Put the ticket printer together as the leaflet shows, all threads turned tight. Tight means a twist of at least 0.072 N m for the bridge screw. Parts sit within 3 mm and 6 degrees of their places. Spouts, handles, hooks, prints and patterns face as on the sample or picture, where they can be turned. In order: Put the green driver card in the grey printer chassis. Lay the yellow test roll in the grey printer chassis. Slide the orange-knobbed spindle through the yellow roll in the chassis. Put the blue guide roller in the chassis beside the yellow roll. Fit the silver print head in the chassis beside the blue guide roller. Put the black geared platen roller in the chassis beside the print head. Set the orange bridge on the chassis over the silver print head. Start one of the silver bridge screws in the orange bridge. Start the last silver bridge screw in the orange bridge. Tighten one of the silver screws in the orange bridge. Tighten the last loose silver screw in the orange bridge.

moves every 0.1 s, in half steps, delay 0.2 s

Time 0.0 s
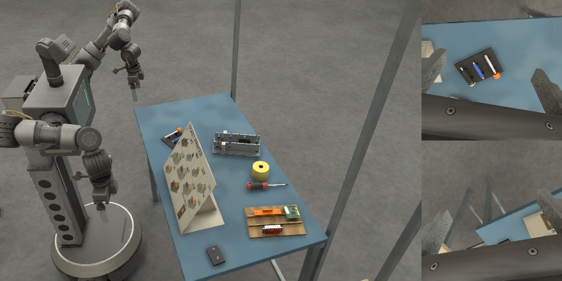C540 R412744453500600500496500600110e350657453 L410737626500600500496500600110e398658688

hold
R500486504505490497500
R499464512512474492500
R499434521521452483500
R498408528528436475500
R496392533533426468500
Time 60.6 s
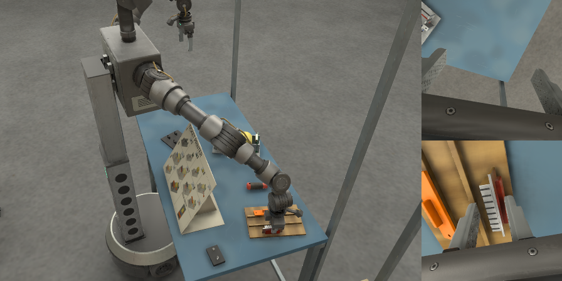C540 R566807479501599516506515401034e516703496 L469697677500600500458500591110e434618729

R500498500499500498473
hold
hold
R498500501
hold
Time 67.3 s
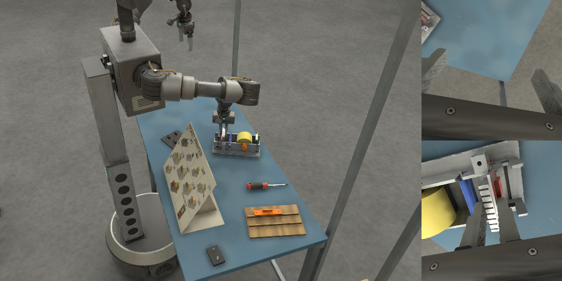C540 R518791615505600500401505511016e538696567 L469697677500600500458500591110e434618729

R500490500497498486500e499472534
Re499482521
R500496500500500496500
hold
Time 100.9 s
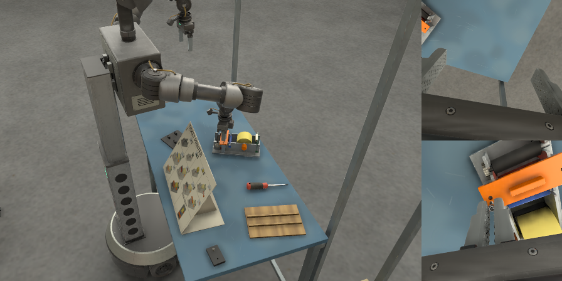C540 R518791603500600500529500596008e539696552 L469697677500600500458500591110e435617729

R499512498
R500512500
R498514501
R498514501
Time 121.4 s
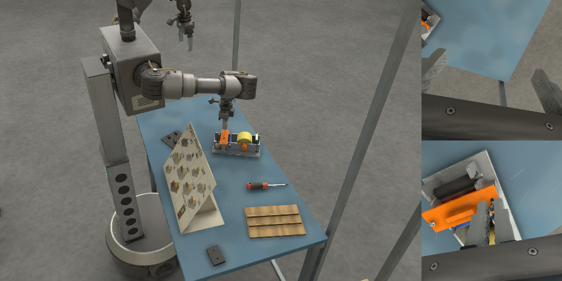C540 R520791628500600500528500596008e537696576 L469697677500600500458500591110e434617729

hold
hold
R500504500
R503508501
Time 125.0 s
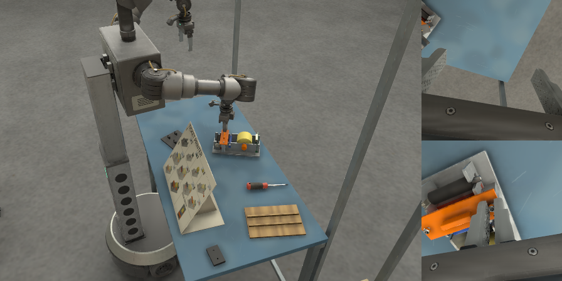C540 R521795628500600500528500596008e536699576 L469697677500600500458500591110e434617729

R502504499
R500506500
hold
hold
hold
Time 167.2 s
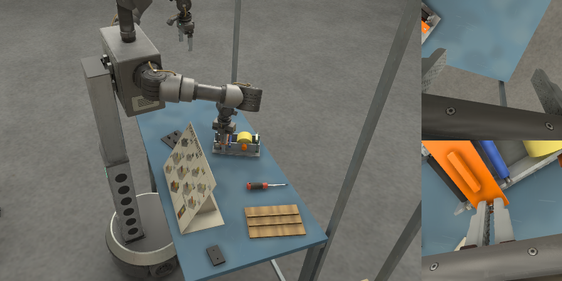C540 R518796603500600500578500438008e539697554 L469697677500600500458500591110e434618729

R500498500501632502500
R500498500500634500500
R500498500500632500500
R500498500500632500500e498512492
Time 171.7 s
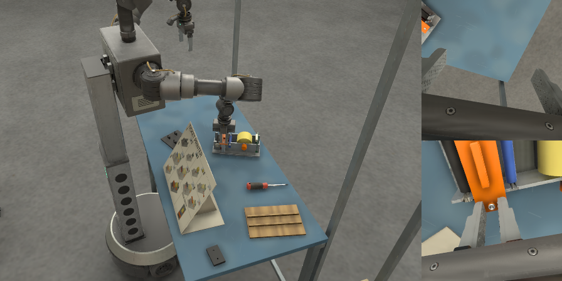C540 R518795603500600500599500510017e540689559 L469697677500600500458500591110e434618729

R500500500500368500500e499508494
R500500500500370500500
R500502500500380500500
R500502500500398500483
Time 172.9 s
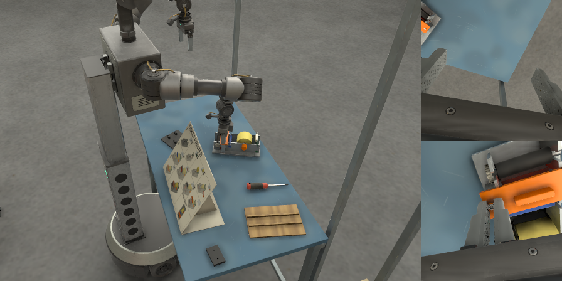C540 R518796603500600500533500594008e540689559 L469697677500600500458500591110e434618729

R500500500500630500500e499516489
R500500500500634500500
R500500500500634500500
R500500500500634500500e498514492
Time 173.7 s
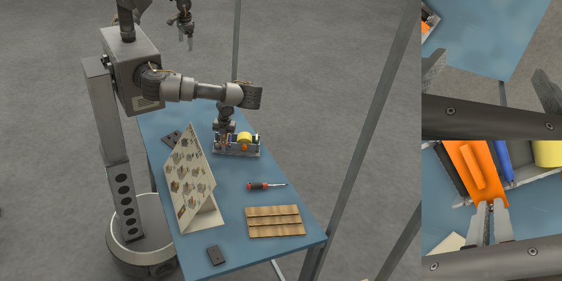C540 R518796603500600500589500454008e539696555 L469697677500600500458500591110e434618729

R500500500500550500500
R500500500500546500500
R500500500500544500500e500500500
R500500500500548500500
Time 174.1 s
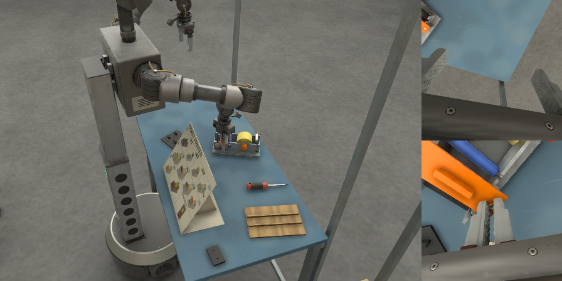C540 R518796603500600500563500423008e539697554 L469697677500600500458500591110e434618729

R500500500500576500500
R500500500500608500500
R500500500500628500500
R500500500500632500500e497512495
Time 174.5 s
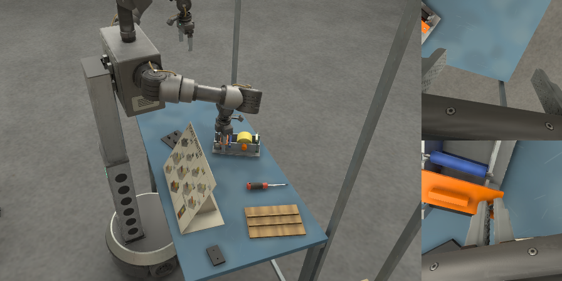C540 R518796603500600500520500402008e539699553 L469697677500600500458500591110e434618729

R500500500500634500500
R500500500502632499500
R500500500502634499500e498506496
R500500500502634499500e502490504
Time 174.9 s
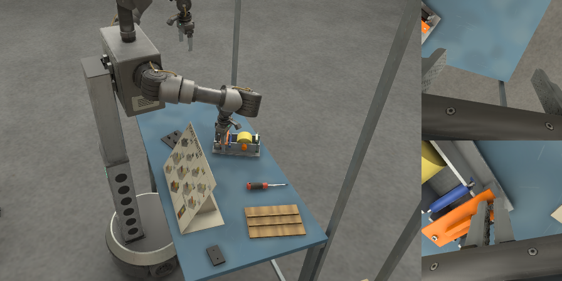C540 R518796603500600500438500422008e538702552 L469697677500600500458500591110e434618729

R500500500500634500500
R500500500500634500500
R500500500500634500500e499508494
R500498500500632500500e503490505
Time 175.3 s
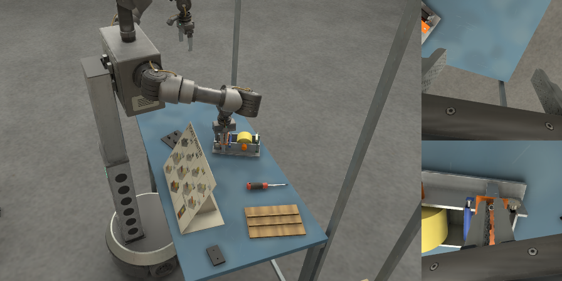C540 R518796603500600500400500498008e538702552 L469697677500600500458500591110e434618729

R500498500502622499500
R500498500502604499500
R500498500502566499500e499500498
hold
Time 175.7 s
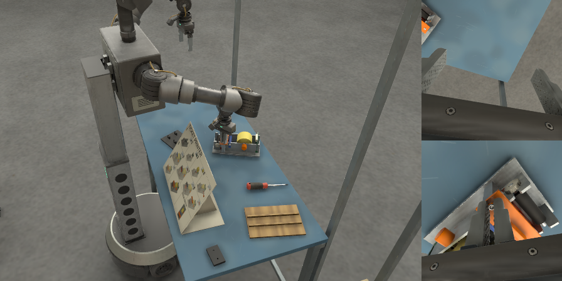C540 R518796603500600500429500570008e538701552 L469697677500600500458500591110e434618729

R500498500500506500500
hold
hold
R500498500500500500510
hold
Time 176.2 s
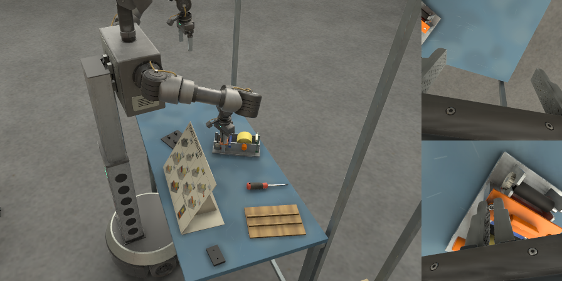C540 R518796603500600500438500579008e538701552 L469697677500600500458500591110e434618729

hold
hold
R500500500500482500500
R500498500500450500500
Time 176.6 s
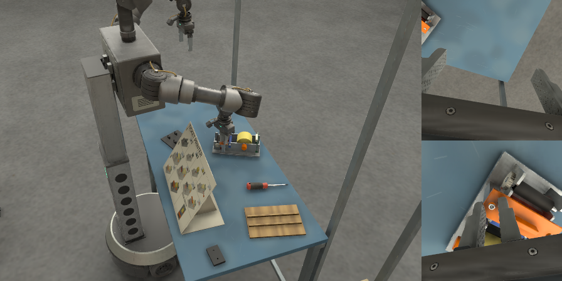C540 R518795603500600500439500579018e538701552 L469697677500600500458500591110e434618729

R500498500500416500500
R500498500500392500500
R499500498500380500500e504482507
R497500499500376500500
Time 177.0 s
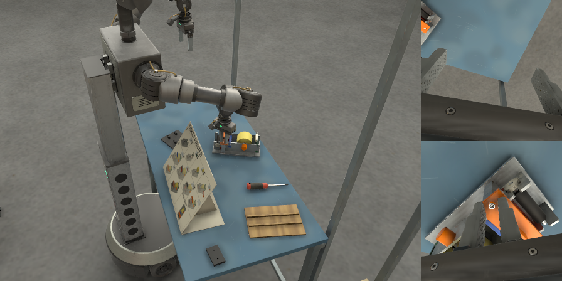C540 R518795603500600500410500543018e538700552 L469697677500600500458500591110e434618729

R498500501500376500500
R500498500500376500500
R500500500499376498500
R500500500499376498500e502486513
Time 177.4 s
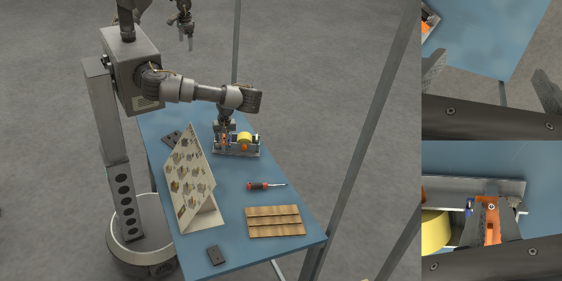C540 R518795603500600500407500464018e539697554 L469697677500600500458500591110e434618729

R500500500500376500500
R500500500498376501500
R499500498498376501500e502484513
R500500500500376500500
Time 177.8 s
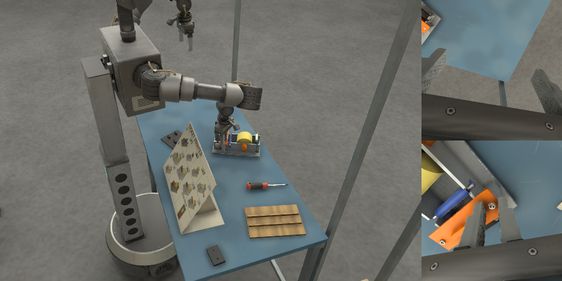C540 R518795603500600500463500407018e539694555 L469697677500600500458500591110e434618729

R500498500500376500500
R500500500500376500500e501486511
R500500500500376500500
R500500500500376500500e502480513
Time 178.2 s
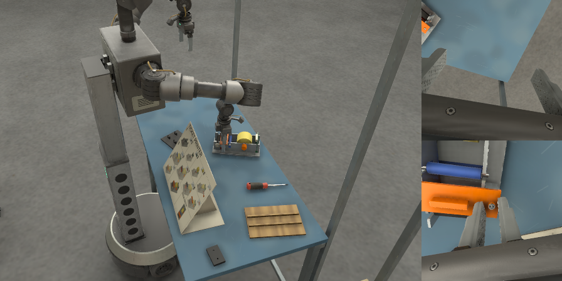C540 R518795603500600500542500409018e540692557 L469697677500600500458500591110e434618729

R498500501500376500500
R500500500500376500500e501494502
R500498500500376500500e500502496
R502500499500378500500
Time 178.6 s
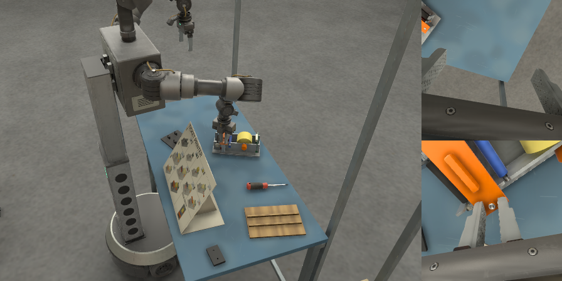C540 R518795603500600500595500469018e540689560 L469697677500600500458500591110e434618729

R500500500500376500500
R500500500500376500500e500504496
R500500500500376500500
R499502498498376501500
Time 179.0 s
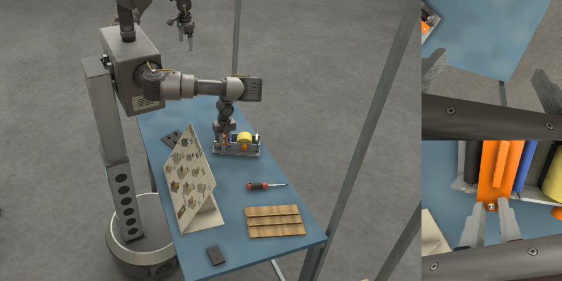C540 R518795603501600500588499548018e540689559 L469697676500600500458500591110e434618729

R500500500500382500500
R500502500500392500500
R500502500500422500483
R500502500500456500500
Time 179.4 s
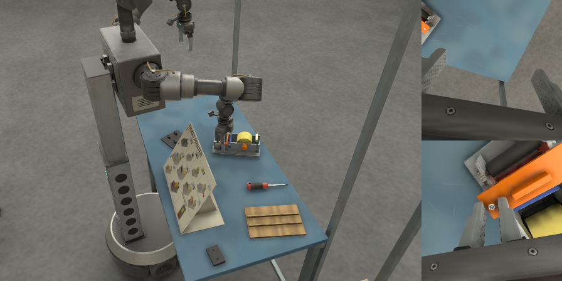C540 R518796603500600500530500595018e540688560 L469697677500600500458500591110e434618729

hold
hold
hold
hold
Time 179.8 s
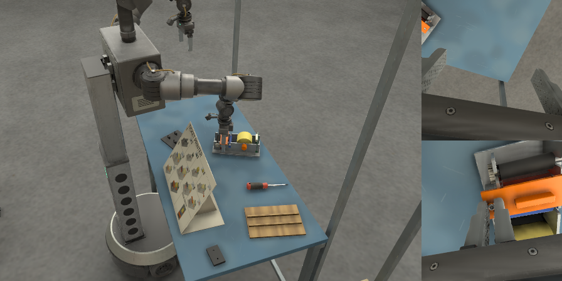C540 R518796603500600500511500599008e540688560 L469697677500600500458500591110e434618729

R500500500500518500500
R500500500500552500500
R500500500500586500500
R500500500500608500500
R500500500500618500500e500510491
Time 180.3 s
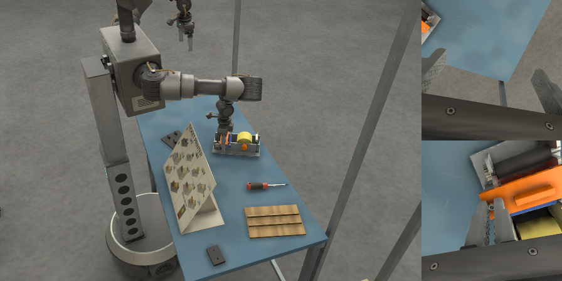C540 R518796603500600500539500592008e540689559 L469697677500600500458500591110e434618729

R500500500500622500500
R500498500500624500500
R500498500500624500500
R500498500500624500500
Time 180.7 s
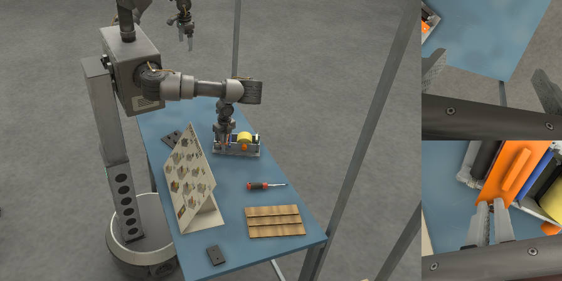C540 R518796603500600500593500537008e540692557 L469697677500600500458500591110e434618729

R500498500502624499500e498510492
R500498500502624499500
R500498500500622500500
R500498500500622500500
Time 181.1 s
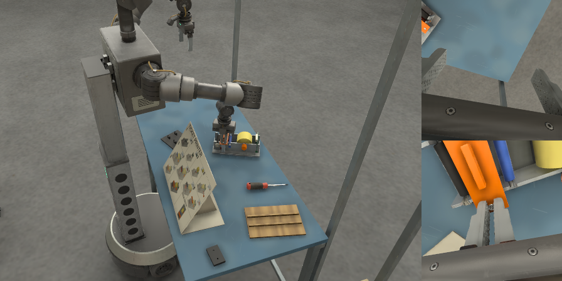C540 R518796603500600500590500457008e539694556 L469697677500600500458500591110e434618729

R500498500500624500500
R500498500500626500500e498512492
R500498500500624500500
R500498500500624500500
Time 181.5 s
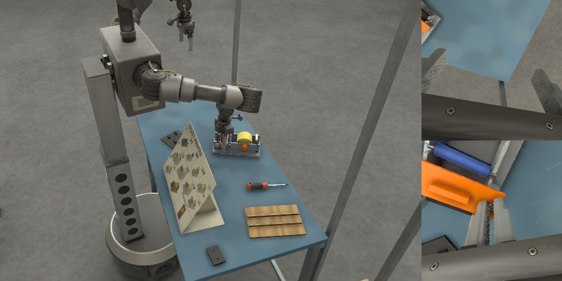C540 R518796603500600500531500405008e539698554 L469697677500600500458500591110e434618729

R500498500500624500500
R500498500500624500500e497512495
R500498500500624500500
R500498500500624500500
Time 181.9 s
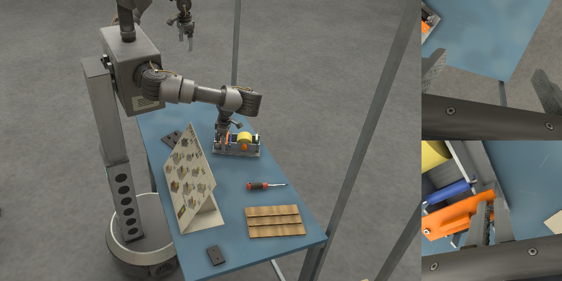C540 R518796603500600500452500412008e538701552 L469697677500600500458500591110e434618729

R500498500500624500500e498506496
R500498500500624500500e503488505
R500498500500624500500
R500498500500624500500e500498500
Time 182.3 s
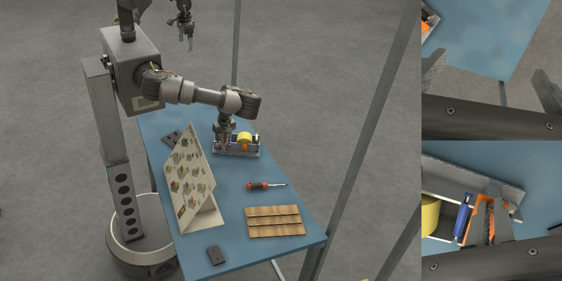C540 R518796603500600500403500475008e538702552 L469697676500600500458500591110e434618729

R500498500500624500500
R500498500500618500500
R500498500500606500500
R500498500499578498500
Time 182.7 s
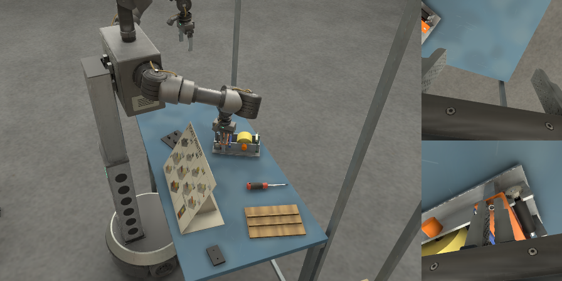C540 R518796603500600500415500552008e538703551 L469697677500600500458500591110e434618729

R500498500499542498500
hold
R500498500500502500500
hold
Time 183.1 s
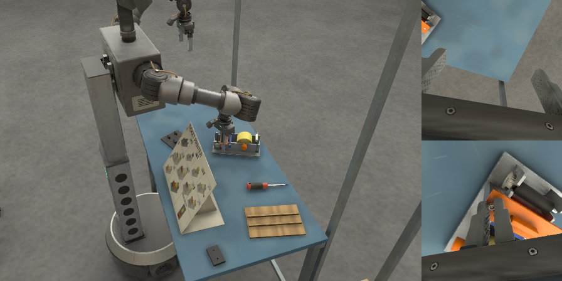C540 R518796603500600500438500579008e537704551 L469697677500600500458500591110e434618729

hold
hold
R500498500500500500510
R500498500500500500509
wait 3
R499498498500478500500e502492504
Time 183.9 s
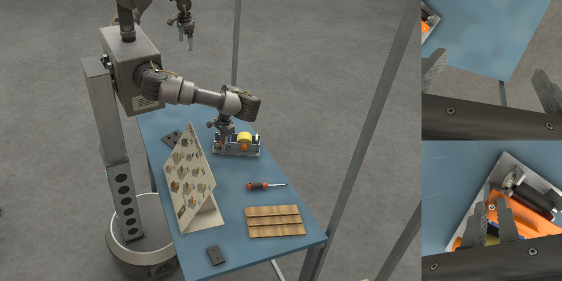C540 R518796603500600500438500579017e537704551 L469697677500600500458500591110e434618729

R499498498500444500500
R500496500500410500500
R498498501500388500500e504486507
R498498501500378500500
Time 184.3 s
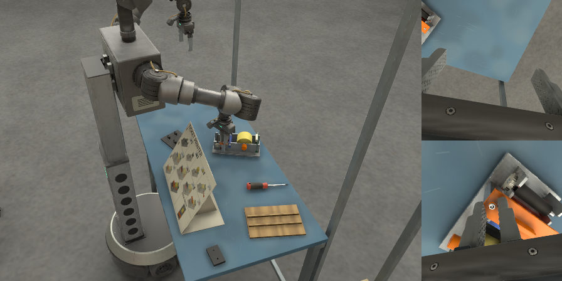C540 R518795603500600500422500563017e538703551 L469697677500600500458500591110e434618729

R500500500500374500500
R500500500500374500500e504484507
R500500500500372500500
R500500500500372500500
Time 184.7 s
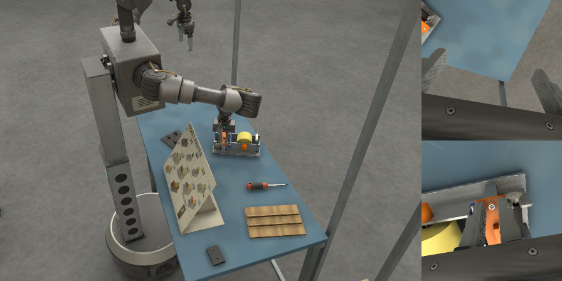C540 R518795603500600500401500489017e538700552 L469697677500600500458500591110e434618729

R498500501500372500500
R500500500500374500500e503482510
R500500500500372500500
R500500500500372500500
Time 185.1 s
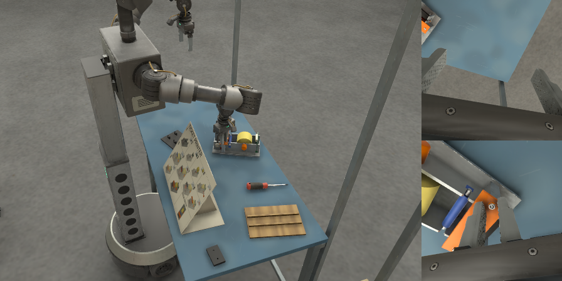C540 R518795603500600500442500418017e539697554 L469697677500600500458500591110e434618729

R500500500500372500500
R500500500500372500500e503484510
R499500498500372500500
R500500500500372500500
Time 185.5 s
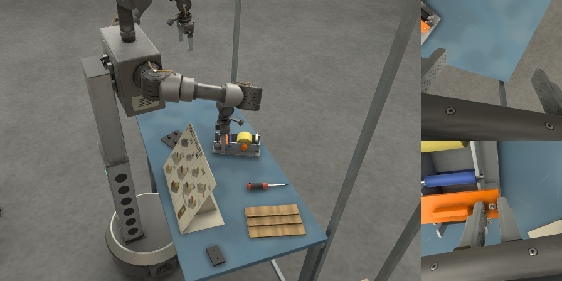C540 R518795603500600500522500402017e539694555 L469697677500600500458500591110e434618729

R500498500500374500500e503480510
R500500500500374500500
R499500498500374500500
R498500501500372500500
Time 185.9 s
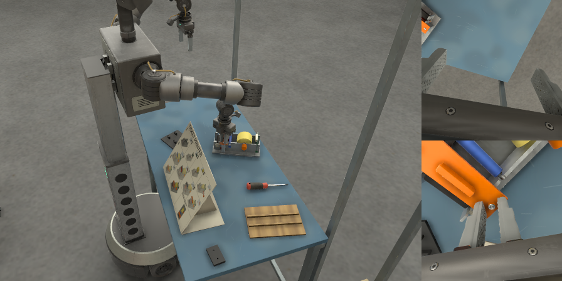C540 R518795603500600500587500451017e540691558 L469697677500600500458500591110e434618729

R500498500500372500500
R500500500500374500500e500500500
R500500500500374500500
R500502500500380500500
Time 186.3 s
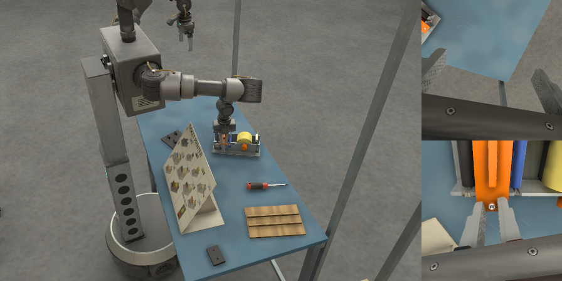C540 R518795603500600500595500533017e540689559 L469697677500600500458500591110e434618729

R500502500500392500483
R500502500500422500500
R500500500500460500500
hold
